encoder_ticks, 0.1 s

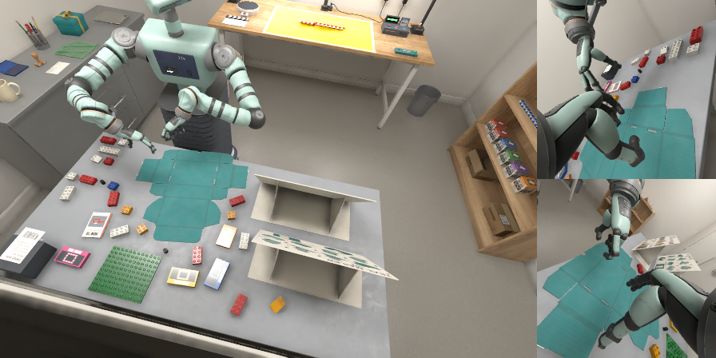R joints 75 38 -47 84 120 -89 -9, 529 -20 965, 0 2 -100, 0 100 2, 81, tips 13 -10 103, 18 89 104, 3 90 105. L joints 54 47 -42 135 74 -101 77, 424 70 938, 7 -6 -100, -82 57 -9, 28, tips 13 -12 90, 13 -68 91, 5 -37 63. Torso joints 219. Base. Camera 1122 539 1741, -57 -3 -82, -15 99 7
2904,2475,1517,3009,3412,1040,1943,81,13,-10,103,18,89,104,3,90,105,2657,2582,1568,3579,2890,902,2923,28,13,-12,90,13,-68,91,5,-37,63,219,0,0,2048

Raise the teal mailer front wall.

2900,2480,1520,3015,3414,1040,1941,81,13,-10,103,18,89,104,3,90,105,2664,2576,1563,3578,2890,894,2931,28,13,-11,90,13,-68,91,5,-37,63,219,0,43,2088
